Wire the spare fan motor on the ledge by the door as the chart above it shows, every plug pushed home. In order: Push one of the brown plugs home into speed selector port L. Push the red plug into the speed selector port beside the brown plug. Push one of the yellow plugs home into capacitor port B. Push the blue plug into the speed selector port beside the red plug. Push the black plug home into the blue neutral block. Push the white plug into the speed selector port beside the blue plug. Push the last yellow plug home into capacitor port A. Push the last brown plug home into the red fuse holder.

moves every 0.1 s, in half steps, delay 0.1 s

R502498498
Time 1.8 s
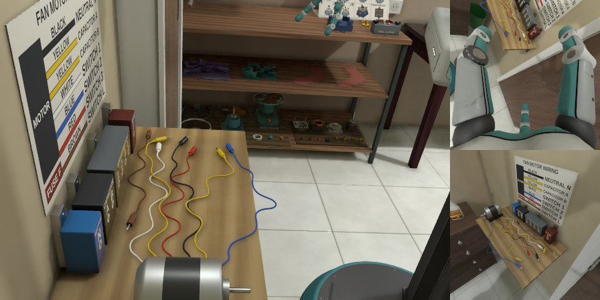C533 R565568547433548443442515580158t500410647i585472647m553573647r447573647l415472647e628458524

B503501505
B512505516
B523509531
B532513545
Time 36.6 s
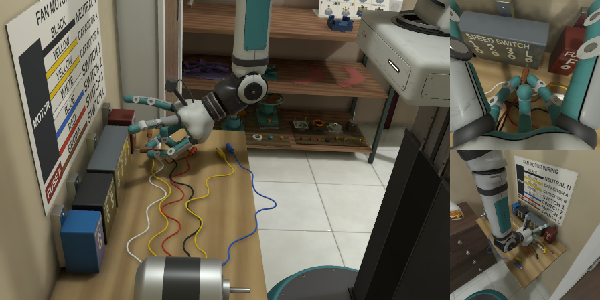C533 R469627446420556479530567568084t500381627i612464629m508507646r512483593l486495647e527490459

R493504502
R493504502
R493500502
R493498502
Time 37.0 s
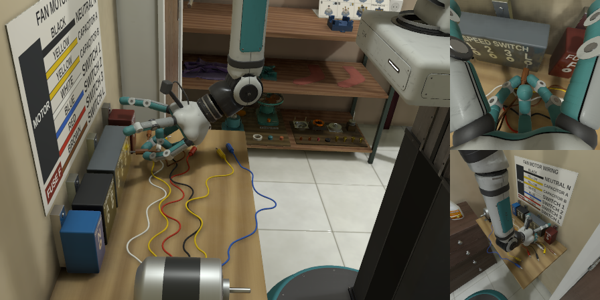C533 R466628446420556479530567568084t500381627i612464629m508507646r512483593l486495647e526491459

hold
hold
hold
hold
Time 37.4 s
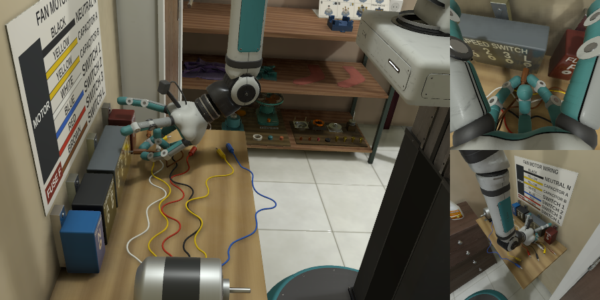C533 R465628446420556479530567568084t500381627i612464629m508507646r512483593l486495647e526491459

hold
R497498501
R496498501
R494498500
R494496500
hold
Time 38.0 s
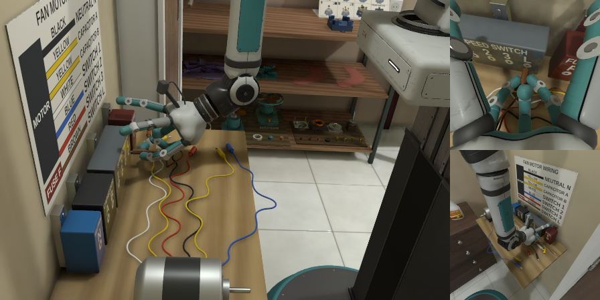C533 R465628446420556480530567568084t500381627i612464629m507507646r512483593l486495647e526491459

R497498501
hold
hold
hold
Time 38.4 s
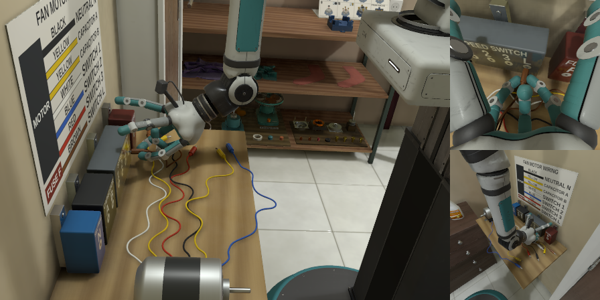C533 R464628446420556480530567568084t500381627i612464629m507507646r512483593l486495647e526491459

R496498501
R491496501
R489496501
R489496501
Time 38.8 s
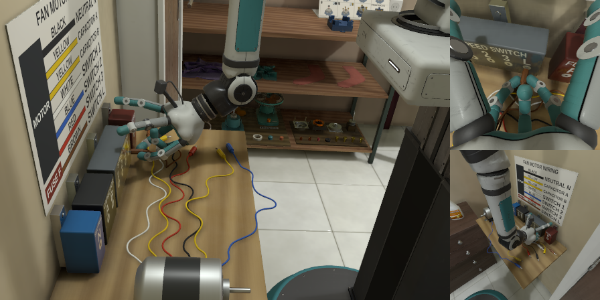C533 R464628446420556480530567568084t500381627i612464629m507507646r512483593l486495647e526491459

R490498499
R490498499
R492498500
hold
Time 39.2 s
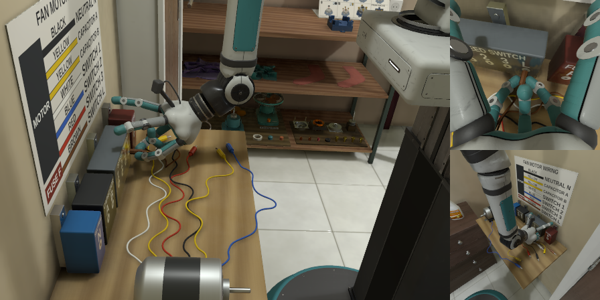C533 R462628446420557480530567568083t500381627i612464629m504508645r512483593l485494647e526492459

Rm495492495
hold
hold
Rm503505501l501500500
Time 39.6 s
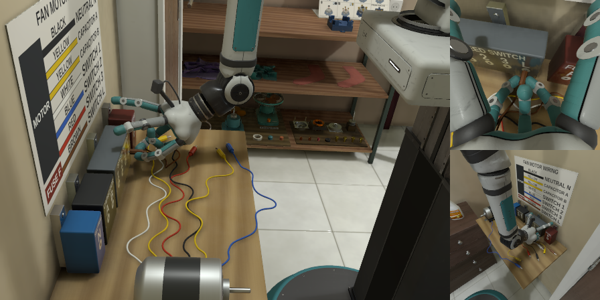C533 R462628446420557480530567568083t500381627i612464629m504508645r512483593l485494647e526492459

Rl501500500
Rm503505501
Rm504504500
Rm504504500
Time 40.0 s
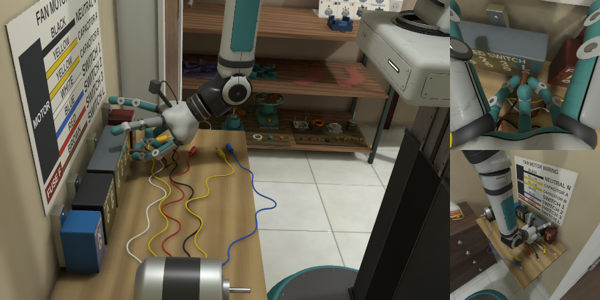C533 R461628445420556479530567568087t500381627i612464629m506513646r512483593l485494648e526492459

Rm504505500
Rm502502499l500500499
R501498503m500501499
Rl500501499
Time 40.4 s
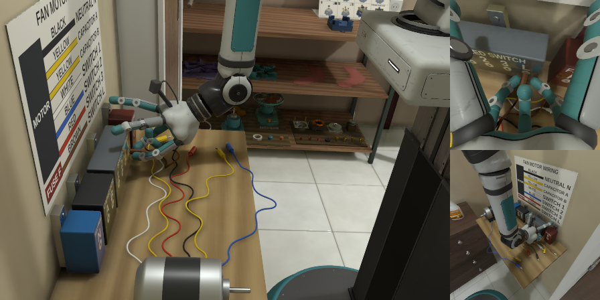C533 R461628445420556479530567568090t500381627i612464629m510516645r512483593l485494647e526492459

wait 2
R513498500501510503500l501502500
R524500497501520503500l501501501
R527502494500524500500l502501501
R525500495500524500500m501499501l500499500
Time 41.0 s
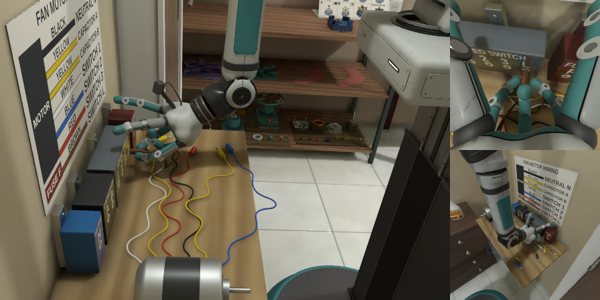C533 R463628445418555486534567566090t500381627i612464629m509516645r512483593l485495647e526492455

R521500498500518500500l499499499
R515500500500512500500m501499501l497499499
R508498502
R503498503500502500500m500499501
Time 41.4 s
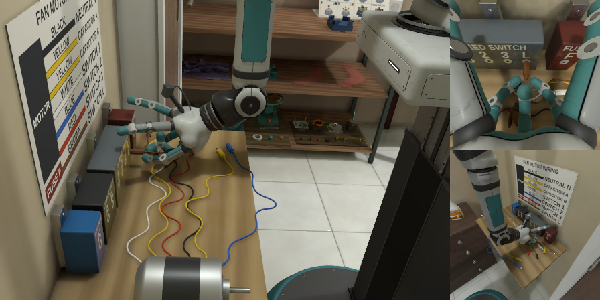C533 R467628445417556496542567561090t500381627i612464629m510516646r512483593l485495647e527492448

R501498503
hold
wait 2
Rm497495500l506502500
hold
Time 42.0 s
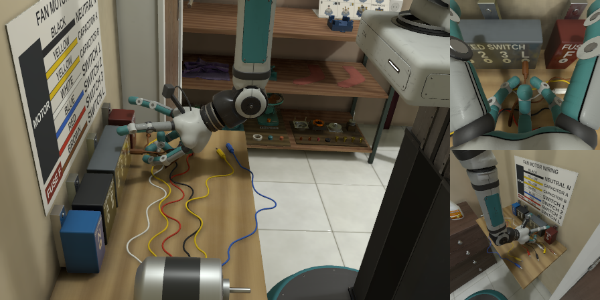C533 R468628445417556498543567560089t500381627i612464629m510515647r512483593l483494647e527492448

Rm497495500
Rm497495500l506502499
Rm496495499l507503498
Rm496495498
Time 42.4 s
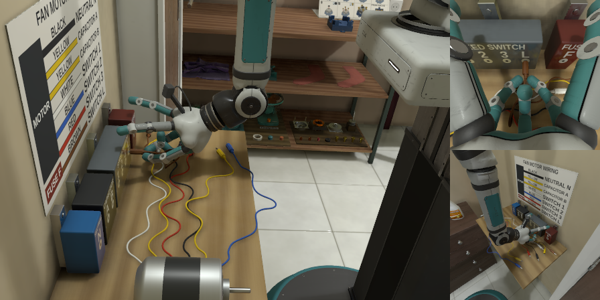C533 R468628445417556498543567560085t500381627i612464629m507509647r512483593l489496647e527492448

hold
Rm495494496l505502497
Rm493491494l507503496
Rl509504494
Rm493491493l510505493
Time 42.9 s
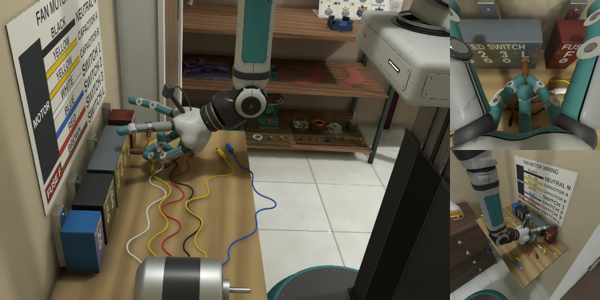C533 R468628445417556498543567560083t500381627i612464629m506507647r512483593l492497647e527492448

Rm492491493l511506493
Rl510507493
hold
R496496501
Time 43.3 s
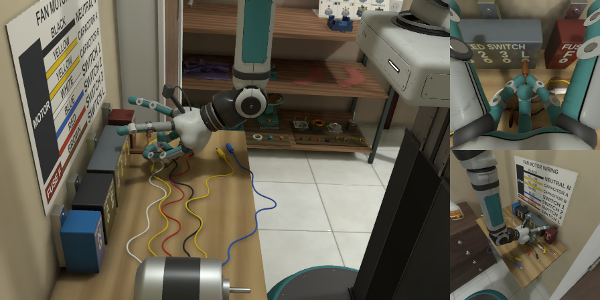C533 R468628445417556498543567560083t500381627i612464629m505506646r512483593l493496646e527492448

R491496501
R489496503
R485496502
R482496503
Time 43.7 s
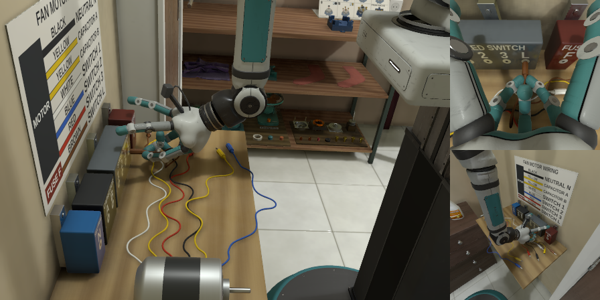C533 R467628445417556498544567560083t500381627i612464629m505507646r512483593l492498646e527492448

R482496503
R483496501m499495498l504500498
R481494500m499491496l507499497
Rm500488495l510497496
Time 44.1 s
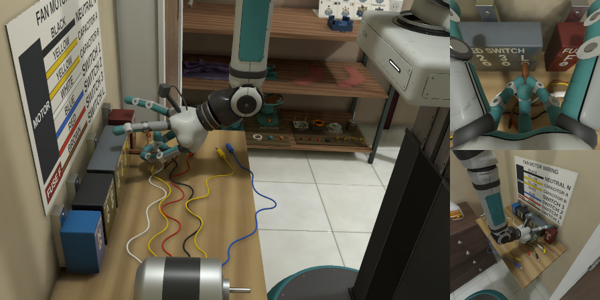C533 R466628445417556498544567560084t500381627i612464629m504509647r512483593l491499646e527492448

Rm500485493l511495496
R487494502m500485493l511494496
Rm500485492l512494495
hold
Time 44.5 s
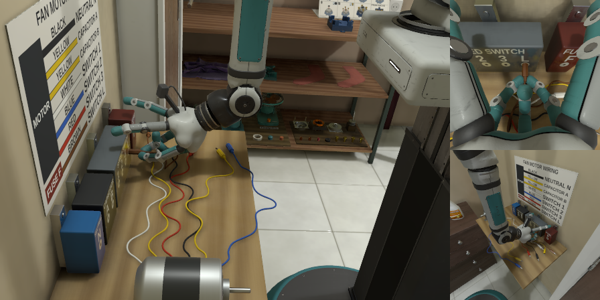C533 R465629445418557498544566560083t500381627i612464629m505508647r512483593l492497647e527492448

hold
Rm503505501l494499501
hold
Rm503505501l494499501
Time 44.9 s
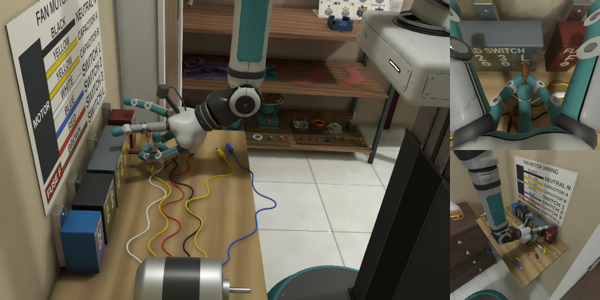C533 R465629445418557498544566560083t500381627i612464629m506507646r512483593l492497646e527492448

Rm505503500l495495500
Rm506503500l495495500
Rm503503500l497498500
Rm501502500l498500500
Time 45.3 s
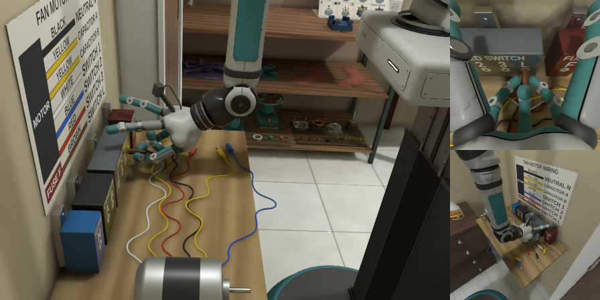C533 R462628445417556498543567560088t500381627i612464629m509512647r512483593l486495647e527492448

hold
Rm499500500l500501500
hold
hold
R508490502500502500500
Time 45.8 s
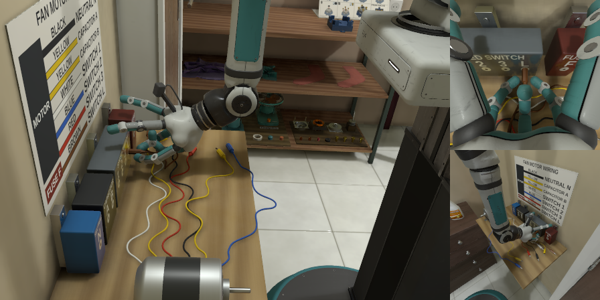C533 R463628445417556498543567560090t500381627i612464629m511515647r512483593l483494647e527492448

R514480502500506500500
R518476502500518500500
R522480503500528500500
R522482505500534500500
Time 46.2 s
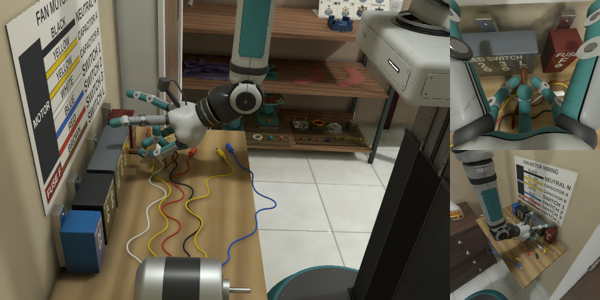C533 R466624445417556506549567556089t500381627i612464629m511515647r512483593l483494647e529489446

R523486507500538500500
R521488507500538500500
R517490505500538500500
R517492507500538500500
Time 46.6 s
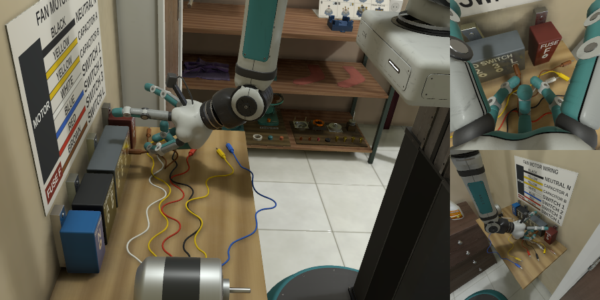C533 R470622447422556528562567540089t500381627i612464629m511515647r512483593l483494647e533486436

R517492507500538500500
R517494507502538501500
R515496507502538501500
R517500505500538500500
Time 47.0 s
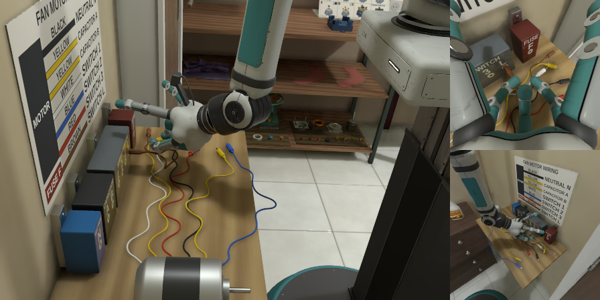C533 R474621449433555549571567521089t500381627i612464629m511515647r512483593l483494647e536486428

R517500507500538500500
R516500509500538500500
R517502507500538500500
R517504507500538500500
